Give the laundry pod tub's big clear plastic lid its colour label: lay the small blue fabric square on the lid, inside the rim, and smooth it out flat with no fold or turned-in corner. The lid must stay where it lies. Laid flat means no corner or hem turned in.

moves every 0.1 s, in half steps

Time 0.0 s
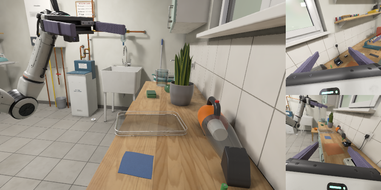C518 R450536227546527585588497453128e370569144 L475496349576512436435509425128e394556379

L500500500500500500497
L502520501502496506500
L509554503503490512493
L514580504505484517500
L514594506507482523496
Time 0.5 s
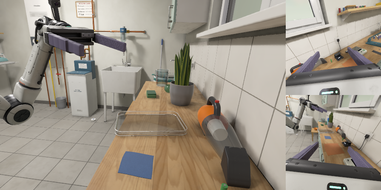C518 R450536227546527585588497453128e370569144 L477509350579522443441505419117e390560377

L515600508509482522500
L515602508509480522495
L515602508507480525500
L516600506507482525496
L516600506509482524500
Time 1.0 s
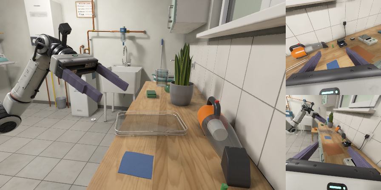C518 R450536227546527585588497453128e370569144 L481538352581544461456499410108e381567373

L515602508509480522496
L513600509509480522500
L515600508507480523496
L515598508507482523500e496506493
L515598508507482523500e502506493
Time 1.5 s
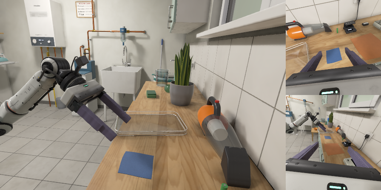C518 R450536227546527585588497453128e370569144 L485566354574563479474499403100e376569371

L512584507508484519500
L507562504506488515500
L503536503503492510500
hold
L500502500
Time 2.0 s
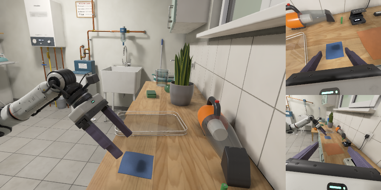C518 R450536227546527585588497453128e370569144 L487578355569571487482500402100e377570371

hold
L500500500500500500466
L510508497
L525522493
L537536491
L541544490
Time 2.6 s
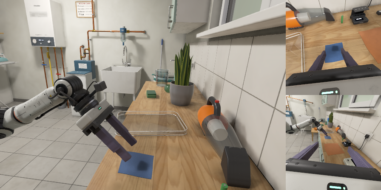C518 R450536227546527585588497453128e370569144 L493584354569571488482500402066e380570370

L529542491
L512532497
L502524499
L500522500
L500514500
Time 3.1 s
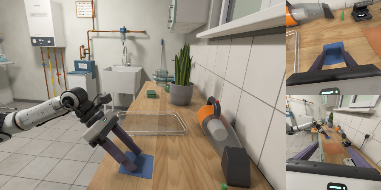C518 R450536227546527585588497453128e370569144 L496591353570571487482500402066e380572367

hold
L500510500
hold
L498510501501500502493
hold
L498510501501500502490
L496512501501500504490
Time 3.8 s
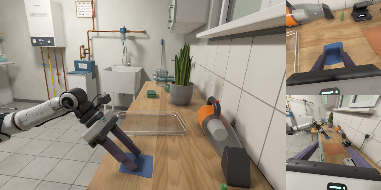C518 R450536227546527585588497453128e370569144 L496591353570570487482500402056e379573367

L496512501501500504490
L494512502499500504490
L494512502499500502490
L494512502
L494512500501500504490
L494510500501500504490
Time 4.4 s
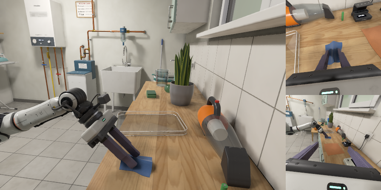C518 R450536227546526585588497453128e370569144 L495591353571570487482500402037e379573367

L494510502499500504490
L494508502499500504490
L494506502501500504490
L494506502501500502490
L496506501501500502492
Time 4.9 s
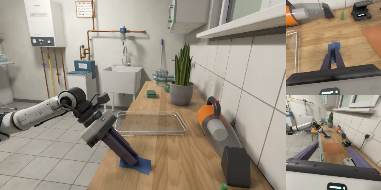C518 R450536227546527585588497453128e370569144 L495591353570570487482500402016e378573367

L498506499501500502492
L498506499499500502495
hold
hold
L498484501
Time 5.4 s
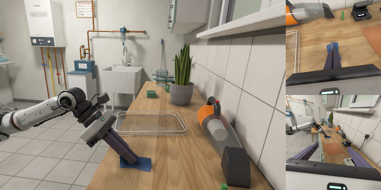C518 R450536227546527585588497453128e370569144 L494591353570570487482500402002e378573367

L498458501
L502428506e530480518
L503420512
L507442523
L510470533
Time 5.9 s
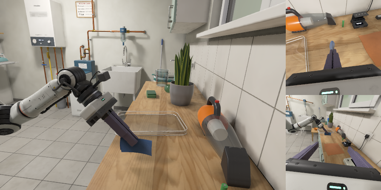C518 R450536227546527585588497453128e370569144 L495575356569571487482500402002e385567372

L507488523
L503496510
L501500502502500499500
L500500500
hold
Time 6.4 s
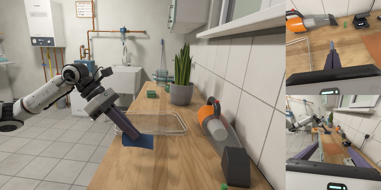C518 R450536227546527585588497453128e370569144 L496573359569571487482500402002e386565374

hold
hold
hold
hold
L509502529500496500500
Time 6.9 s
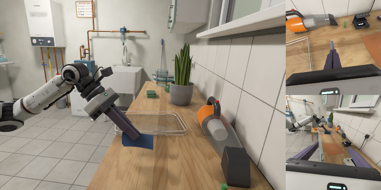C518 R450536227546527585588497453128e370569144 L496573359569571487482500402002e386565374

L518502561499492498500
L526500582499492496500
L529500591501490496500
L530500595501488498500e519486507
L530500595501488496500
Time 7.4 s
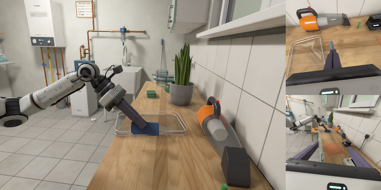C518 R450536227546527585588497453128e370569144 L503574381572569493490500400002e389562376

L528500596501488496500
L529502598501488498500
L531500597501488496500
L530502595501486496500e535476504
L526514588501488498500e535480500
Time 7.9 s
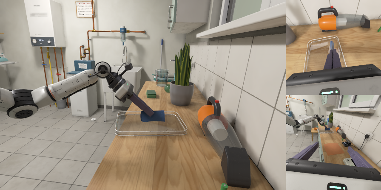C518 R450536227546527585588497453128e370569144 L511574408574567500501499400002e397555379

L523526577501490498500e532482497
L515544552501492498500
L510556526
L505550511
L501536502
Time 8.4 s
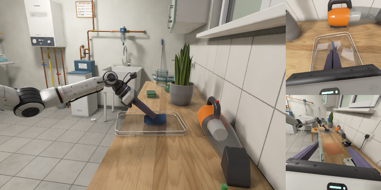C518 R450536227546527585588497453128e370569144 L515585420576565504505500400002e402553377

L498534499
L500532500
L500516500
hold
hold
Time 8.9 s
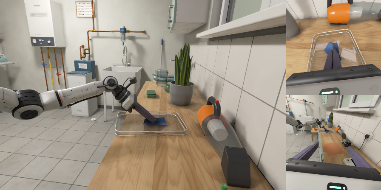C518 R450536227546526585588497453128e370569144 L515590420576565504506500400002e402555376

hold
hold
L499492498
L499474498
L500462500
L500464500
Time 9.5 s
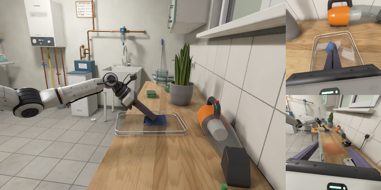C518 R450536227546527585588497453128e370569144 L515586420575566504506500400002e402553377

L500480500
hold
hold
hold
hold
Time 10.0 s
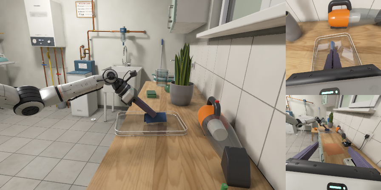C518 R450536227546527585588497453128e370569144 L515582420575566504506500400002e402552378

L502506499500498500500
L501512498500496500500e500514492
L501512496500492500500
L500510494500488500500
L500510492500488500500
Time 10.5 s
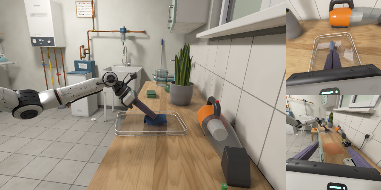C518 R450536227546527585588497453128e370569144 L515585419575566509512500401002e401555376

L502510491500490500500
L501508496500494500500
hold
L500500500
hold
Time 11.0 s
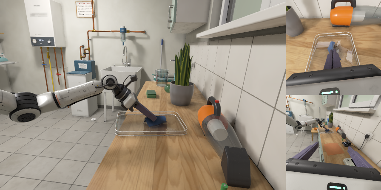C518 R450536227546527585588497453128e370569144 L515586418574566512516500401002e400557376

hold
hold
L501496502500494500500
L501492502500490500500
L499496502500488500500
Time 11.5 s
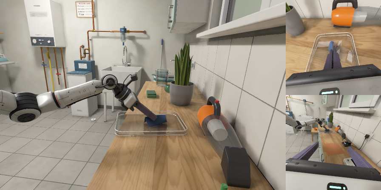C518 R450536227546527585588497453128e370569144 L515585419574566514519500402002e400557376

L497502505500486500500
L499506504500484500500
L499506504500486500500
L499504502500492500500
hold
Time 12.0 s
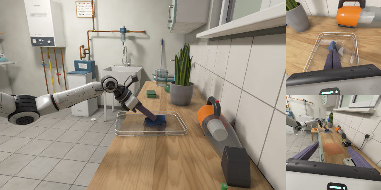C518 R450536227546527585588497453128e370569144 L515586420572566523531500405002e399559374

hold
hold
L499498504500494500500
L498498507500488500500
L498498507500486500500
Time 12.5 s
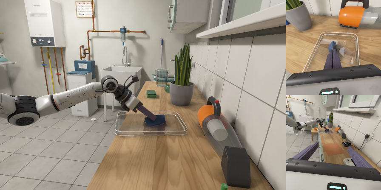C518 R450536227546527585588497453128e370569144 L514586420570566527535500406002e400559374

L498502509502486499500
L498508507502488499500
L497516505500490500500
L499520502
L500520500500498500500
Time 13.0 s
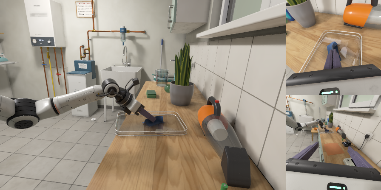C518 R450536227546527585588497453128e370569144 L514589422568566534544500410002e400561372

L498514501
hold
hold
L494508502499500502510
L487508504499500502523
L481508506
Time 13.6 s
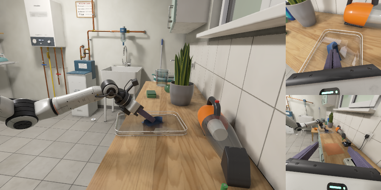C518 R450536227546527585588497453128e370569144 L513590422568566534545500410008e399562372

L481506508500500500529
L481506508
L482506510501500502513
L483506507
L487506504499500502509
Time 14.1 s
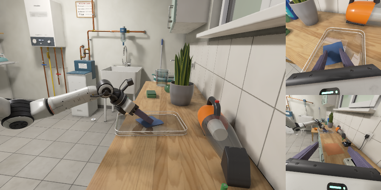C518 R450536227546527585588497453128e370569144 L508590424568565534545500411050e394563374

L491506498
L494506493498500501507
L497506490
L498506488501500502505
L499506484e502510491
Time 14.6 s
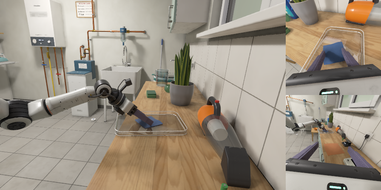C518 R450536227546527585588497453128e370569144 L507590423568565534545500411071e393563373

L499506484
L498506486
L497502488
L498486492
L494464495498500501519
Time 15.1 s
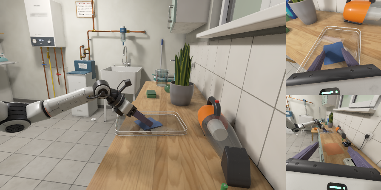C518 R450536227546527585588497453128e370569144 L506589419567566534545500411071e392565372

L485438490
L470428482500500500538
L462424476
L462428476501500502513
L469440480
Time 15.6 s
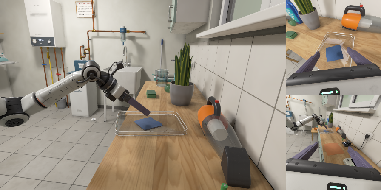C518 R450536227546527585588497453128e370569144 L498570414567565534545500411120e388561376

L476454484
L487476491
hold
hold
hold
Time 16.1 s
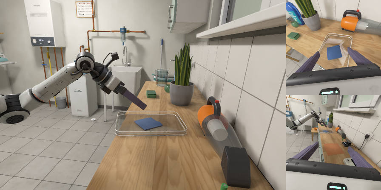C518 R450536227546527585588497453128e370569144 L495564412567566534545500411120e387560378

hold
hold
hold
hold
hold
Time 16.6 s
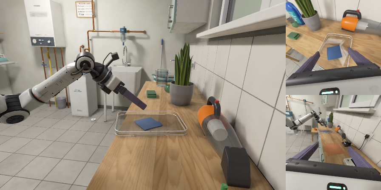C518 R450536227546527585588497453128e370569144 L495564412567566534545500411120e387560378

done
